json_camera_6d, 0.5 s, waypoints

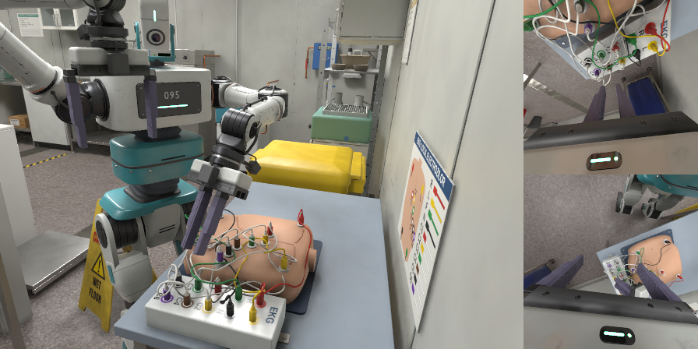R -287 -78 676, -3 94 34, 74 -21 65, 128. L -134 141 663, -33 94 -10, 80 23 -55, 24. Base. Camera 538, 3 -94 -34
{"right": {"position": [-0.287, -0.078, 0.676], "rotation": [-0.677, -0.269, 0.685, 0.735, -0.206, 0.646], "gripper": 0.128}, "left": {"position": [-0.134, 0.141, 0.663], "rotation": [0.492, 0.268, 0.828, 0.804, 0.226, -0.551], "gripper": 0.024}, "base": [0.000, 0.000, 0.000]}

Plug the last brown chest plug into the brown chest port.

{"right": {"position": [-0.288, -0.078, 0.676], "rotation": [-0.677, -0.269, 0.685, 0.735, -0.205, 0.646], "gripper": 0.128}, "left": {"position": [-0.090, 0.054, 0.716], "rotation": [0.659, 0.174, 0.732, 0.682, 0.272, -0.679], "gripper": 0.024}, "base": [0.000, 0.000, 0.000]}
